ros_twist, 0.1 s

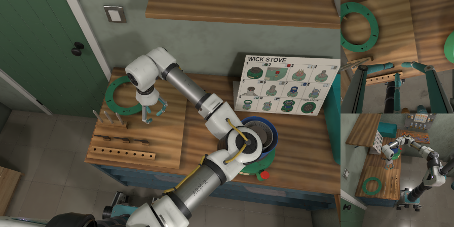R 492 -168 1081, 0 0 -100, -67 -74 0, 30, tips 0 -22 200, 18 11 200, -19 11 200. Base. Camera 109 -331 1893, 44 10 -89, 14 -99 -4

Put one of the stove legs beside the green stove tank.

twist: {linear: {x: 0.020, y: 0.242, z: -0.020}, angular: {x: 0.00, y: 0.00, z: 0.00}}
gripper: {position: 0.027}
thumb: {thumb_x: 0.000, thumb_y: 0.041, thumb_z: -0.015}
index: {index_x: -0.056, index_y: -0.033, index_z: -0.020}
middle: {middle_x: 0.056, middle_y: -0.030, middle_z: -0.020}
cmd_vel: {linear: {x: 0.000, y: 0.000}, angular: {z: 0.00}}
